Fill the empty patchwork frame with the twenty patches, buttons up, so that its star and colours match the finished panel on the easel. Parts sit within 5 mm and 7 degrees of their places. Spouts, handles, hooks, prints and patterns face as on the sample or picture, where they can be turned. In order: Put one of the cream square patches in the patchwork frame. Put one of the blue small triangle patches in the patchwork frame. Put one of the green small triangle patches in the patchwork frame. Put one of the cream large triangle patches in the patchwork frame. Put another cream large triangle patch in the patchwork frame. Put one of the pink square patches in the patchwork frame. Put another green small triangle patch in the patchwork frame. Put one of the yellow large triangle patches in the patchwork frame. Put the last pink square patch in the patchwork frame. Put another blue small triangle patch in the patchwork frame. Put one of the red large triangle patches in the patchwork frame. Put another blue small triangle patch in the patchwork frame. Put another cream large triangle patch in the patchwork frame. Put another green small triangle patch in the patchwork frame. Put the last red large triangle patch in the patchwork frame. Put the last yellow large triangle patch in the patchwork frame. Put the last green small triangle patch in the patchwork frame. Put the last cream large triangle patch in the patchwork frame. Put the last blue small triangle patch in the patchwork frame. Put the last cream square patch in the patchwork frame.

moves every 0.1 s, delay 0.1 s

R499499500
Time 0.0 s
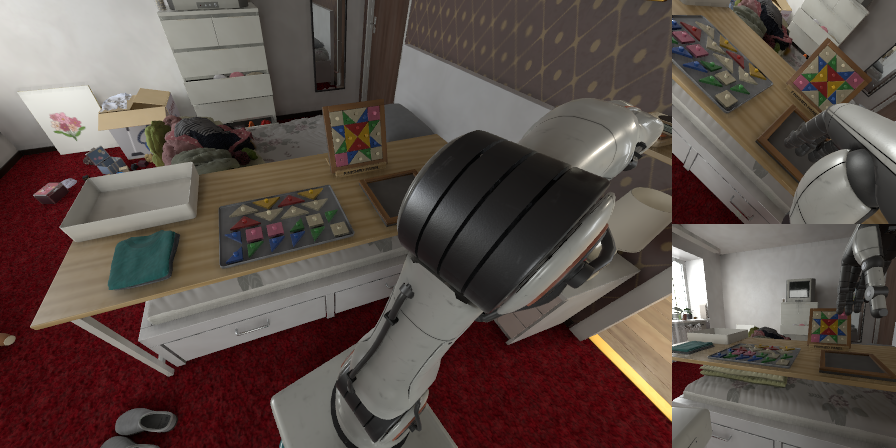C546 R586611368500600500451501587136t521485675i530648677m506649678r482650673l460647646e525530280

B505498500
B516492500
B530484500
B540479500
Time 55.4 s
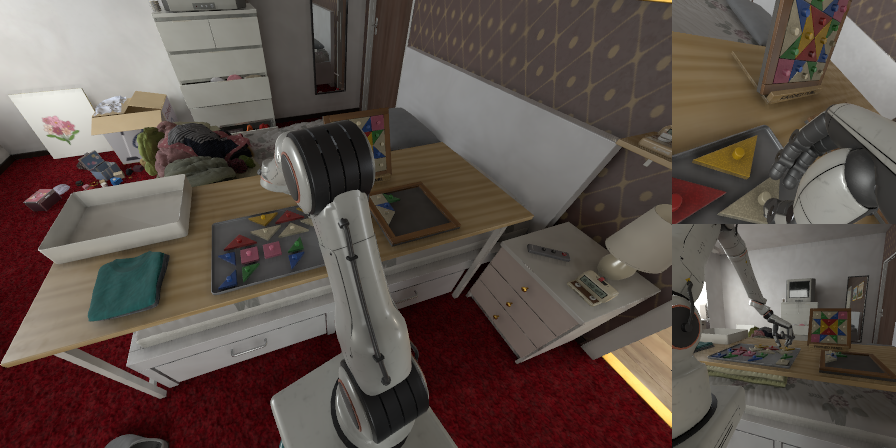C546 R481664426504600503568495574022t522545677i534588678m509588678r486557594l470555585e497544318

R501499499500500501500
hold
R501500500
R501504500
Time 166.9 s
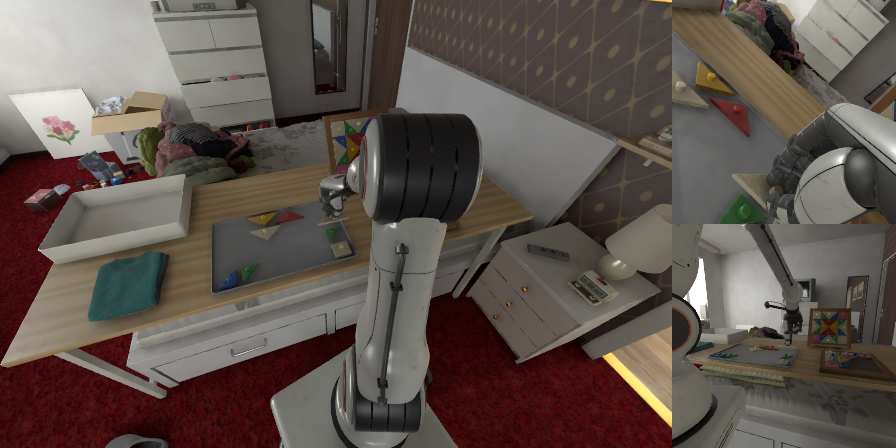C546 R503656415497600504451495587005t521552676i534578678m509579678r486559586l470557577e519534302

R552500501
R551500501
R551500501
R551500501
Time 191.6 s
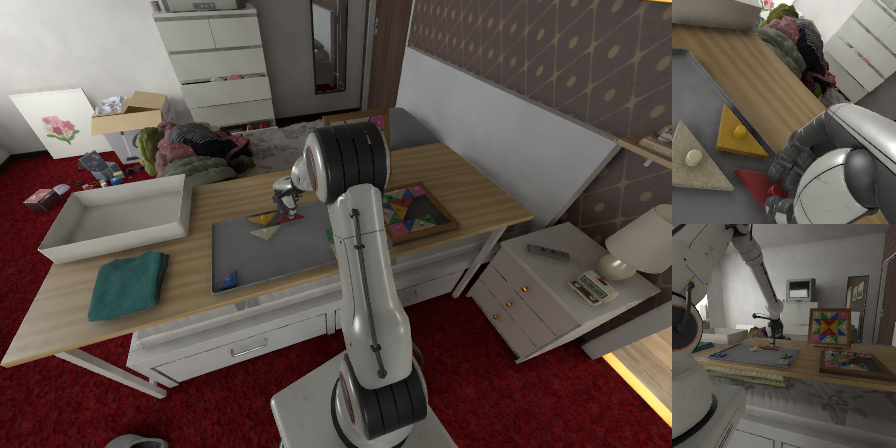C546 R455671431498600503439496579016t522548676i534586678m509586678r486557593l470555584e503547325

hold
hold
Rt500504500i500497500m500497500
Rt500506500i500495500m500495500
Ri500495500
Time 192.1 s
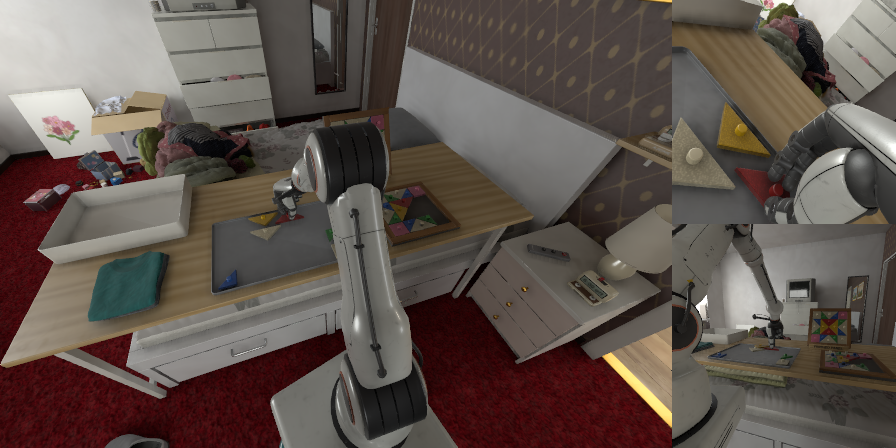C546 R455671432498600504439496579014t521549677i534584678m509584678r486557594l470555584e503547325

Rt500506500i500495500m500495500
Rt500501500i500494500m500495500
R500499499500499500500t500502499i499499500m500499500
R500500499t500506497i499498498m499498498r500500497l500501498
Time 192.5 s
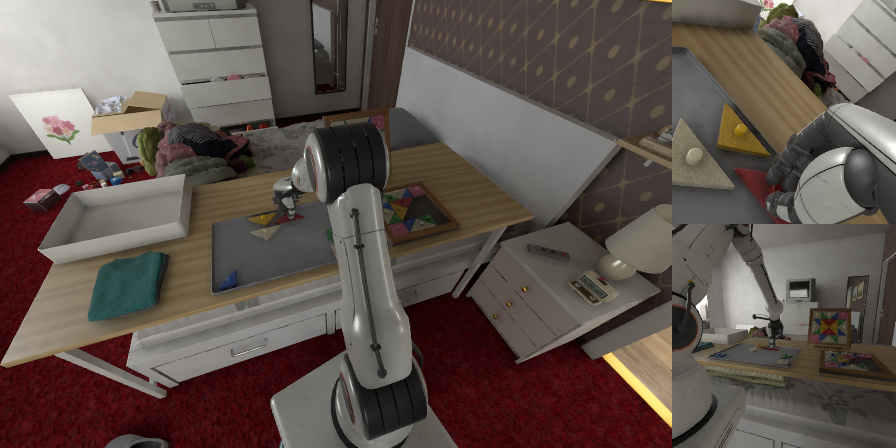C546 R455671432498600504439496579006t521552678i535579679m509580679r486557594l470555584e503547325

Rt501509497r500500496l501500496
Rt501509498i499497499m500498499r500500496l501501496
Rm500497499r500500496l501501496
Rt500506498i499496499r500500496l501501496
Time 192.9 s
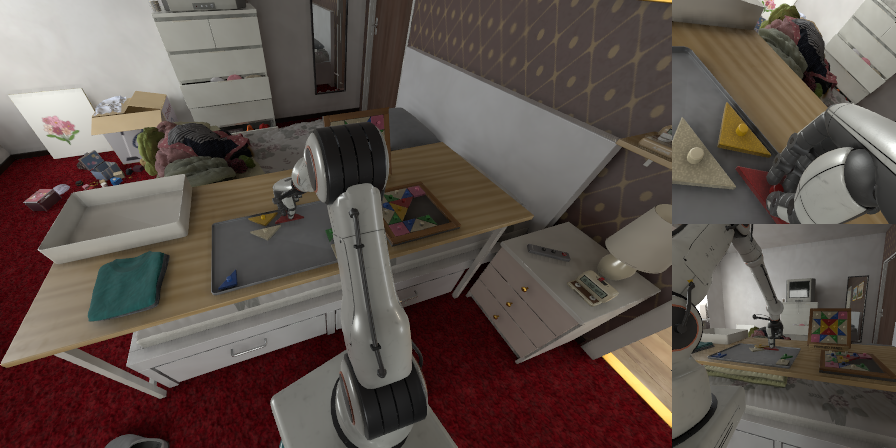C546 R455671431498600504439496579005t521554677i534580678m509580678r486557590l470556581e503547325

Rr500500496l500501497
Rr500501496l500501497
R500498500
R501494500t501506499m500498499r500501497l500501498
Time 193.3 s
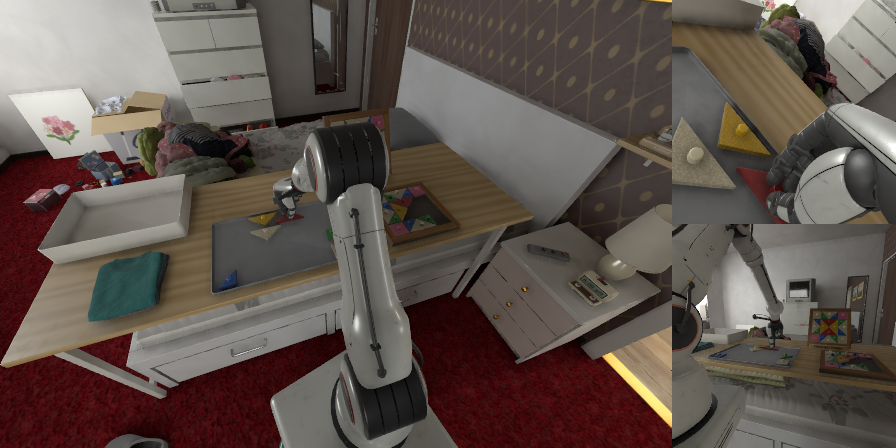C546 R455671431498600504439496579005t521553676i534579678m509580678r486557585l470557576e503547325

R501489499r499502498
R503480499t500505499i500498499r499502499
R506473499r499501501l500499501
R515471500
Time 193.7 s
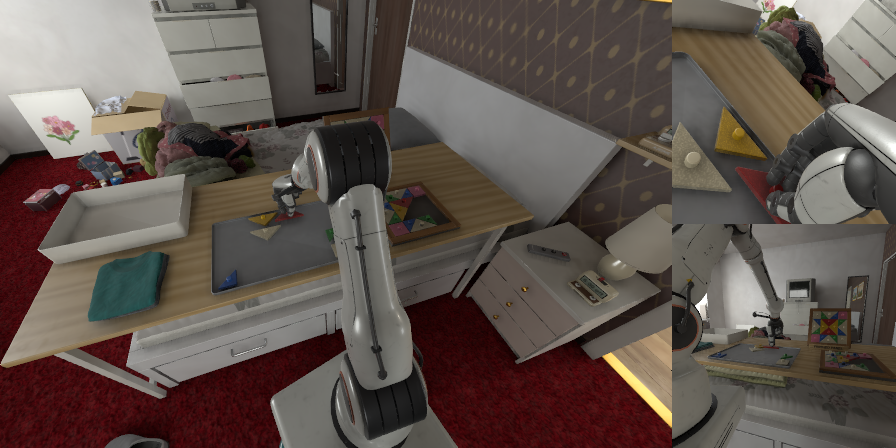C546 R456665432498600504439496579005t521553677i534580678m509580678r486559583l469558575e505545322

R524475499l501499502
R535484499r500500501
R544493500
R550498500i499498500
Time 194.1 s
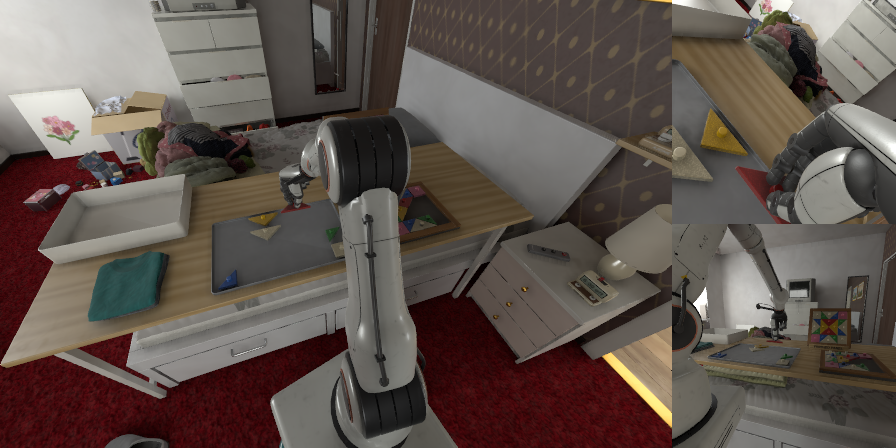C546 R468656432498600504439495579005t521553677i534580678m509580678r485559585l469557577e510541317

R551499500
R552499500r500500501
R552500500t500504499
R553500500
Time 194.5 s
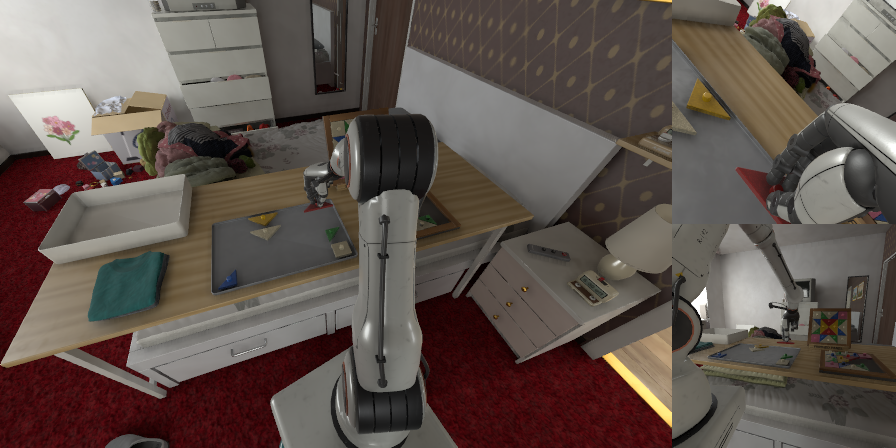C546 R490656431497600504439495579005t521553677i534580678m509580678r486559585l470557577e518541317

R553499500
R552499500
R552499499
R551499500
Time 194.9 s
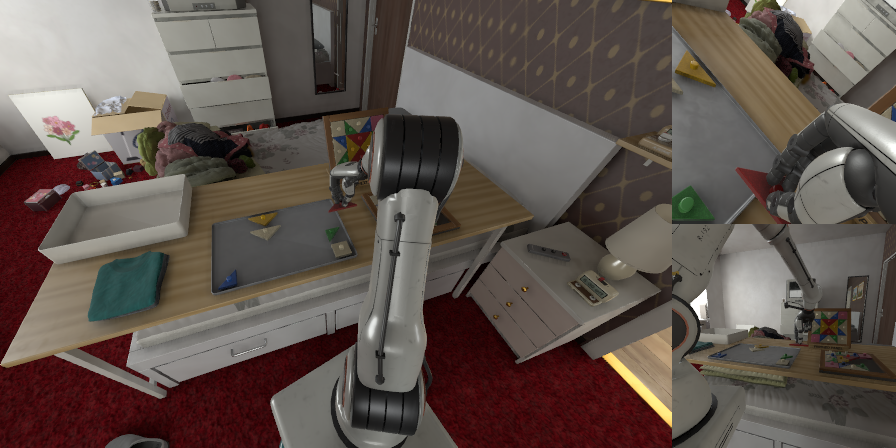C546 R513656431497600504439495579005t521553677i534580678m509580678r486559586l470557577e526541318

R551500500
R552500500
R551499499
R552499500
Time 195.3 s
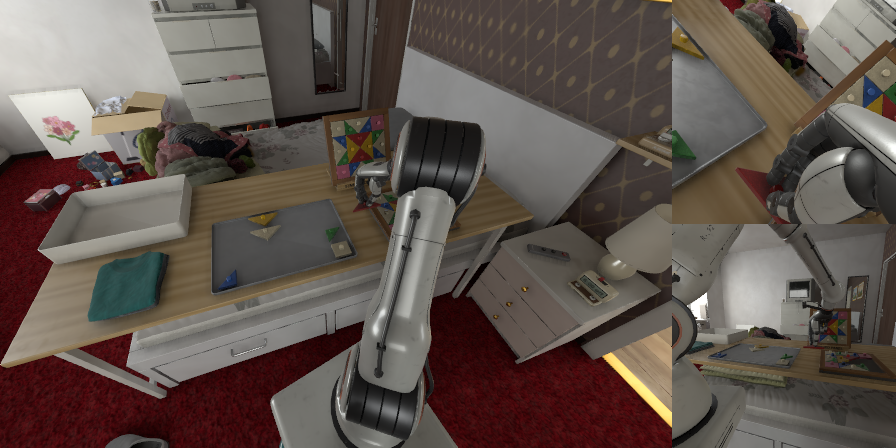C546 R536656431497600504439495579005t521553677i534580678m509580678r486559586l470557577e534544320

R552500500
R552502500
R551503500
R549506500
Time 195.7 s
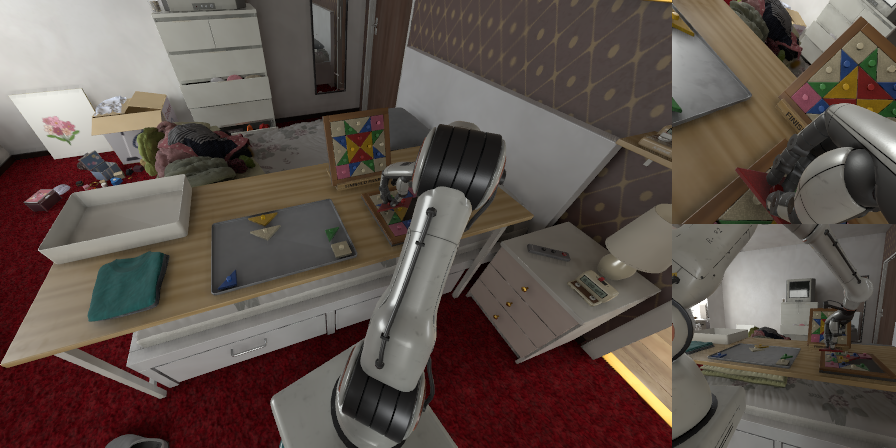C546 R559657431497600503439496579005t521553677i534580678m509580678r486559586l470557577e544550324

R544508499
R534508499
R525506499
R515504500
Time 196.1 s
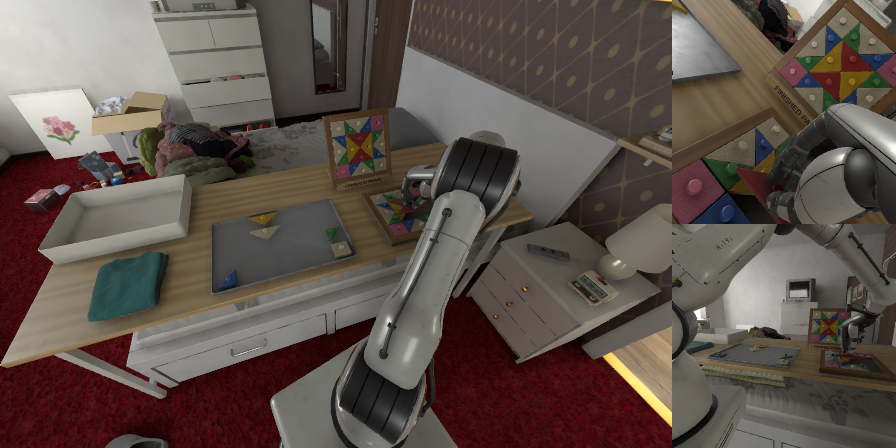C546 R576660431497600503439496579005t521553677i534580678m509580678r486559586l470557577e552556327

R507502500
hold
hold
hold
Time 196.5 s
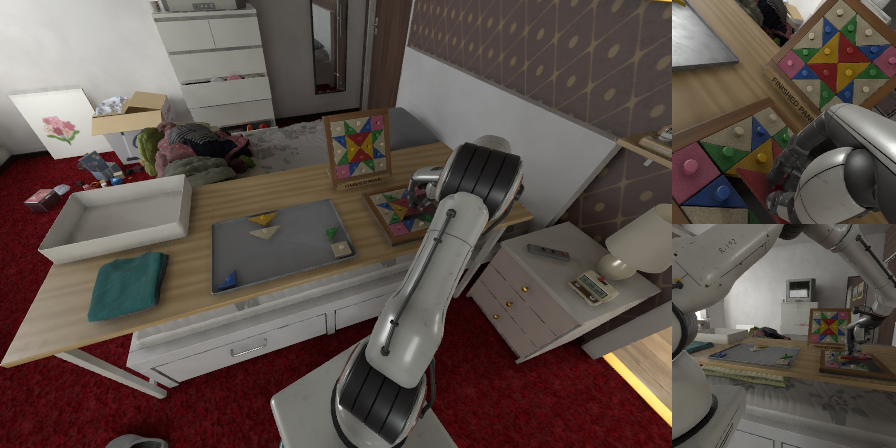C546 R579661431497600503439496579005t521553677i534580678m509580678r486559586l470557577e553557327

hold
hold
R498499499
hold
hold
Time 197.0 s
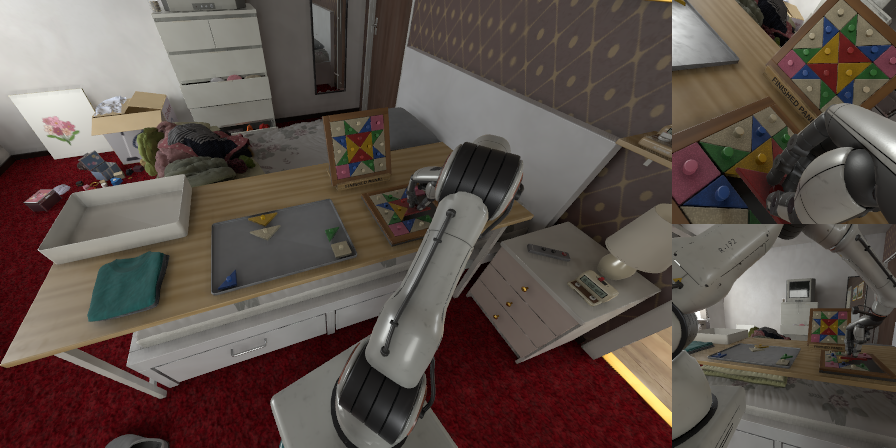C546 R579662431497600503439496579005t521553677i534580678m509580678r486559586l470557577e552557327

hold
R500501499501500500500
R500504498
R501507498501500500500
R501509499
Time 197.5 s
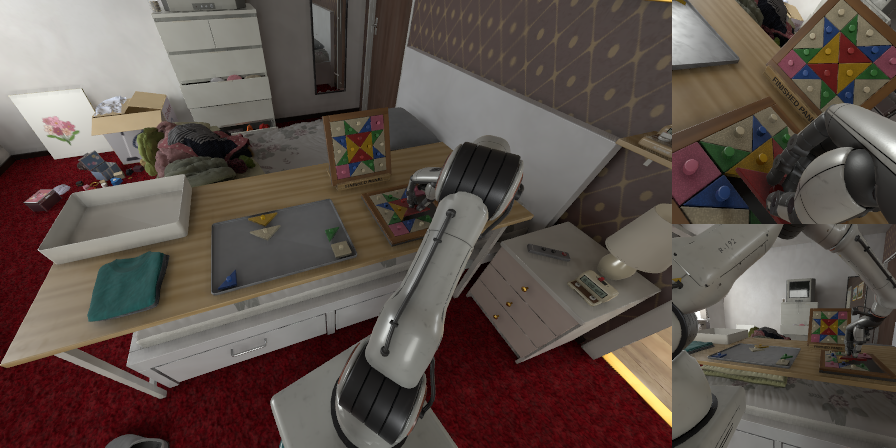C546 R579663431497600504439495579005t521553677i534580678m509580678r486559586l470557577e553557327

R500509499501500500500
R499508499
R498506498
R498505497
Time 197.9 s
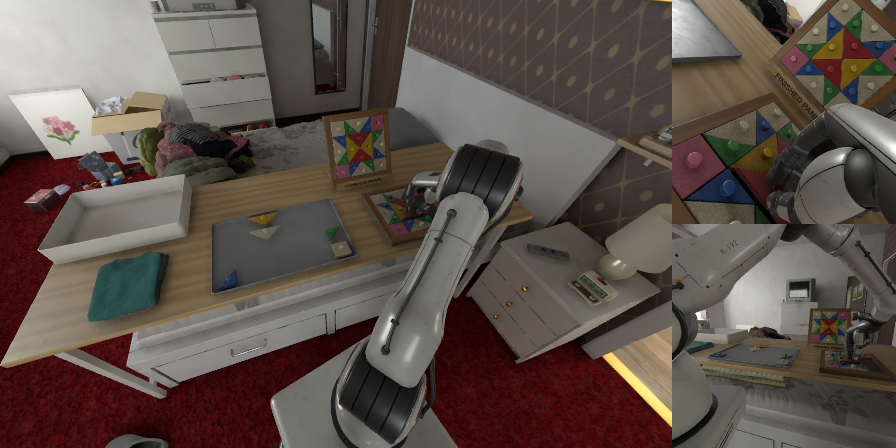C546 R579667431497600505439494579005t521553677i534580678m509580678r486559586l470557577e553558328

R497503496
R496501496t500503499m500499500
R496501497t500501500i500499500
R498502499t500499500i500501500m500501500
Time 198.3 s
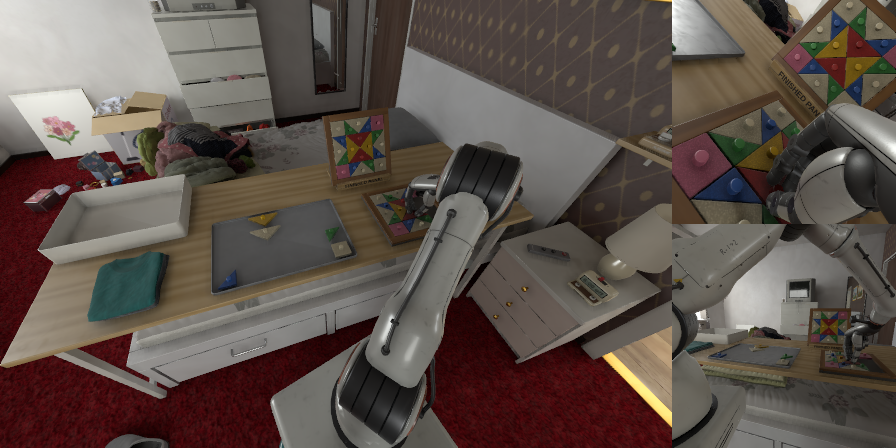C546 R578669430497600505439494579006t521553677i534580678m509580678r486559586l470557577e553558328

Rt500499500i500502500
R500501499t500498500i500503500m500502500
Rt500497500i500503500m500503500
R500499499t500494500i500504500m500505500
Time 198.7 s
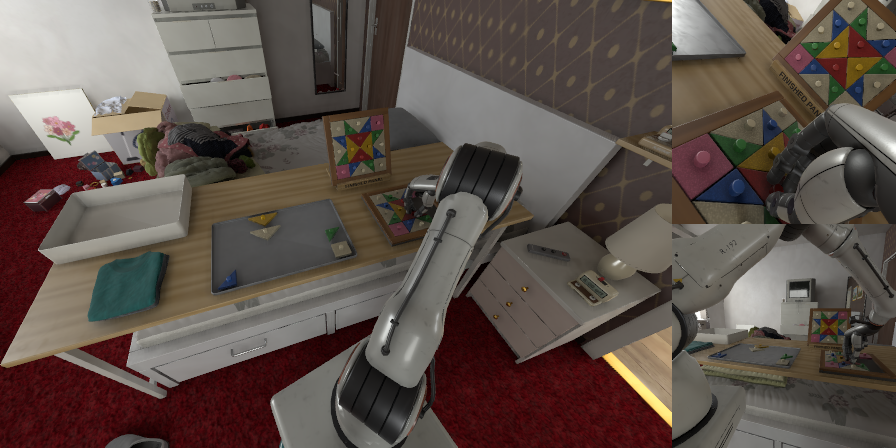C546 R578669430497600505439494579008t521552677i534582678m509582678r486559586l470557577e553558328

R500498499t500494500
R500497499t500494500m500501500
R499497499t500498500
hold
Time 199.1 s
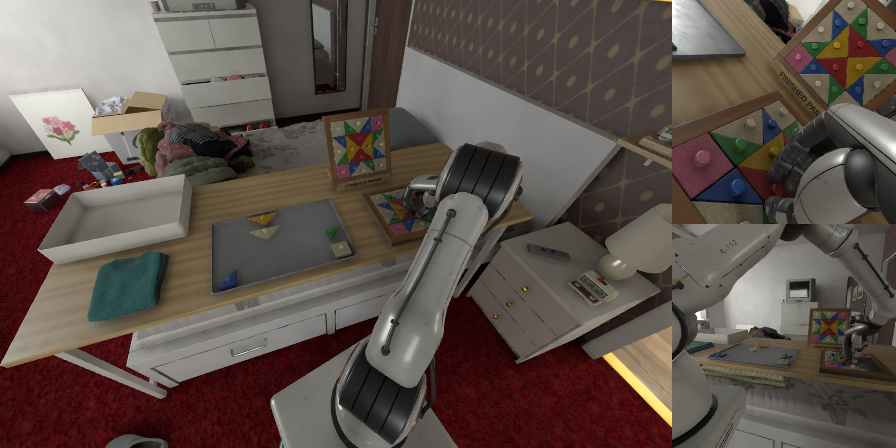C546 R578669430497600505439494579018t521546677i534586678m509586678r486559586l470557577e553558328

Rt500502500r500500503l500499502
hold
Rl500499502
Ri500499500r500500503l501500502
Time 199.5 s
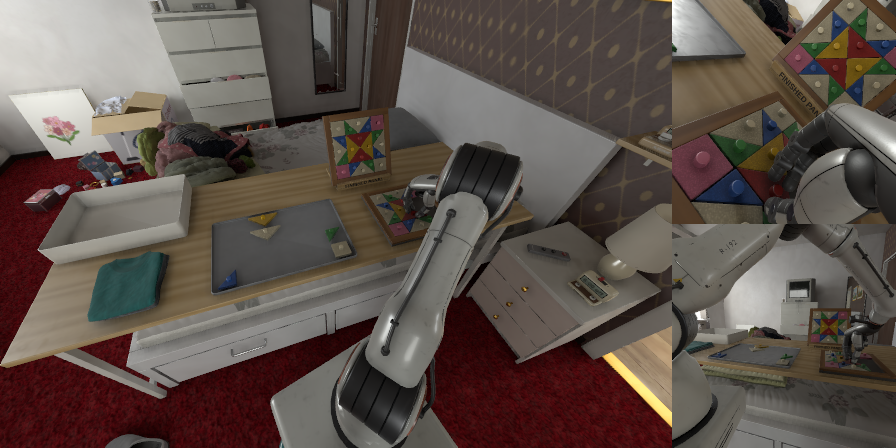C546 R578669430497600505439494579016t521548677i534586678m509585678r486559589l469556580e553558328

R500498499t500497500i500502500m500503500r500500503l501500502
R500495499r500500503l501500502
R499492499t500498500r500499502l500500502
R497486499500499500500r500499502l500500503
R493480499
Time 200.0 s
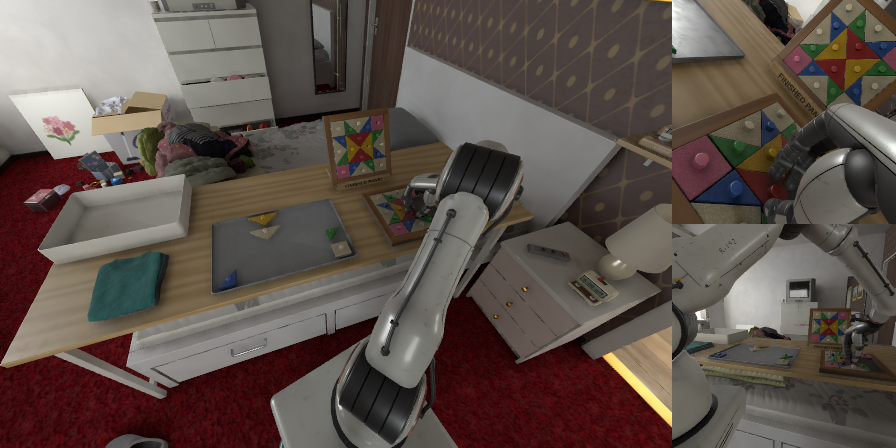C546 R578667430497600505439494579021t521545677i534587678m509588678r486558592l469556582e552556327

R486479499500498500500r500499501
R476483498500496500500r500499501
R465489498500494500500
R456494499500493500500
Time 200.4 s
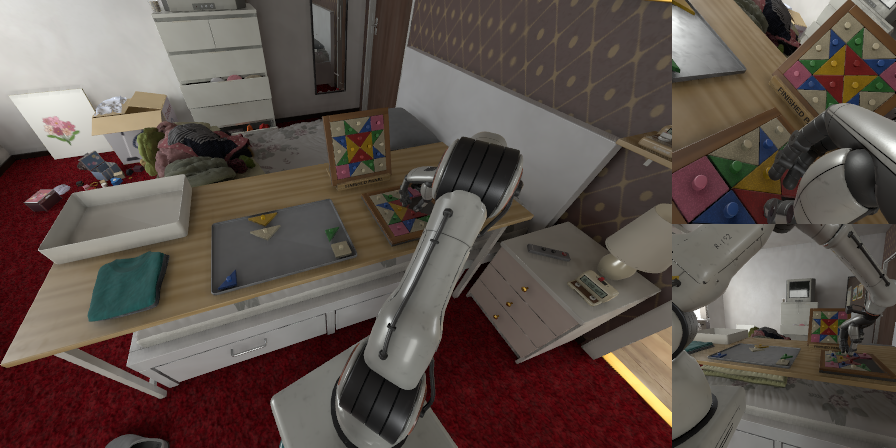C546 R570659430497600505435494576021t521545677i534588678m509588678r486557594l469556584e547552324

R451498499499493500500
R448499498499492500500
R448499498500492500500
R449499498500492500500
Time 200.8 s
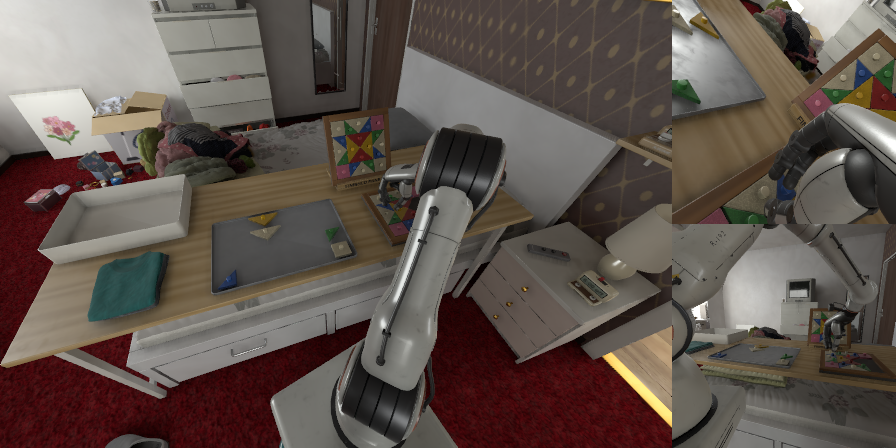C546 R548658430498600504427495568021t521545677i534588678m509588678r486557594l469556584e539548324

R448498498500492501500
R447499498500492501500
R448499498500492501500
R448499498500492501500
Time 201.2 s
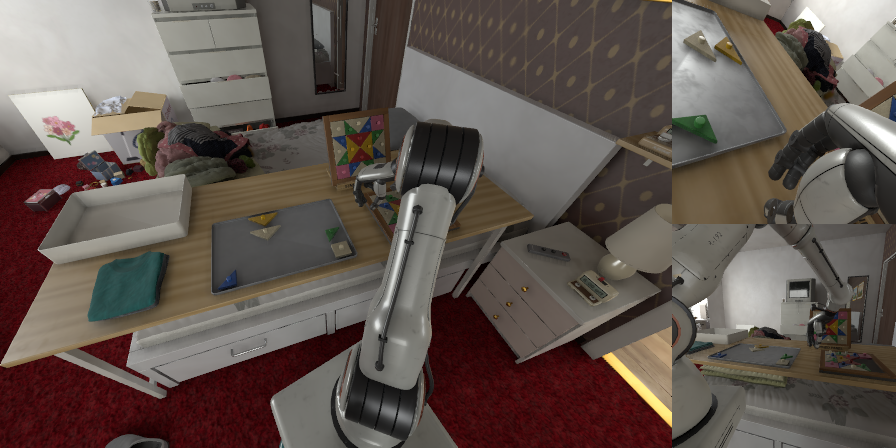C546 R525658430497600503419496558021t521545677i534588678m509588678r486557594l469556584e531547324

R447499498500491501500
R448499498500492501500
R449499498500492501500
R448499498500492501500
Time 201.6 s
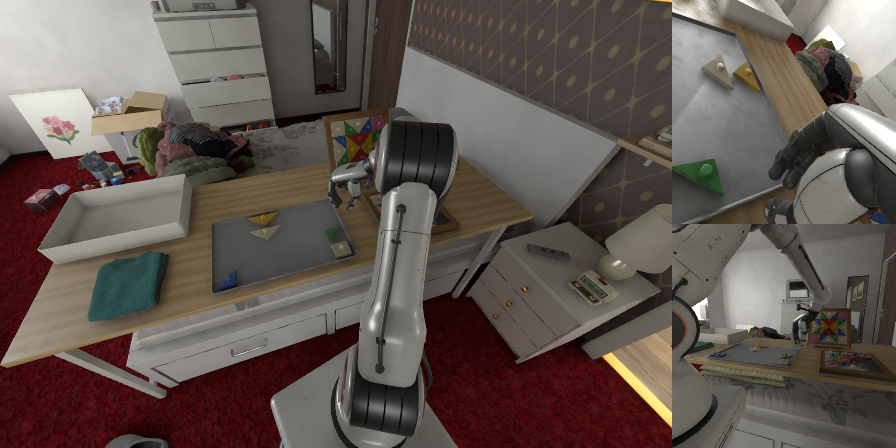C546 R502658429497600503412496548021t521545677i534588678m509588678r486557594l469556584e523547326

R449499498500492501500
R449498498500492501500
R449499498500492501500
R449499498501492501500
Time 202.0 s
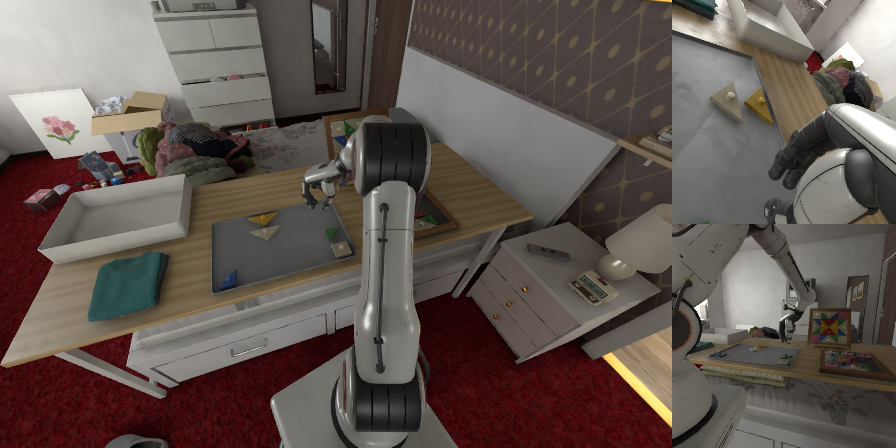C546 R480658429497600502407496536021t521545677i534588678m509588678r486557594l469556584e515549329

R448499498501492501500
R448499498500492501500
R449502498500492501500
R449504498500492501500
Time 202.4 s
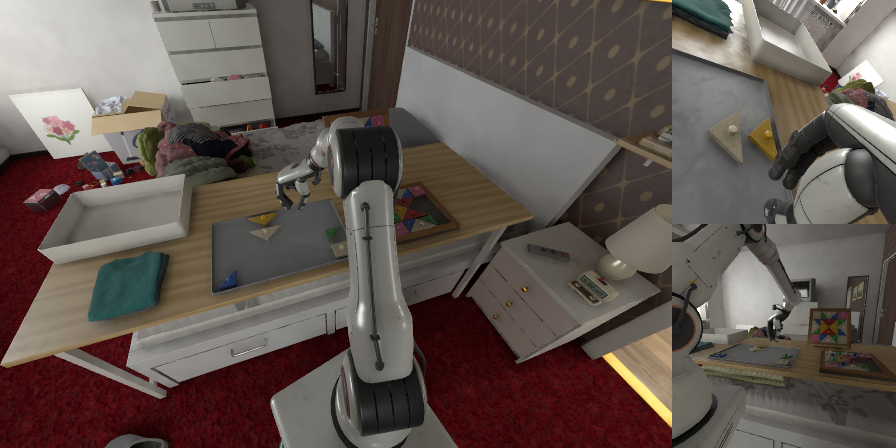C546 R457658429497600501403496524021t521545677i534588678m509588678r486557594l469556584e506553333

R452506498500492501500
R456508499501492501500
R465508499501494501500
R474507499500495501500
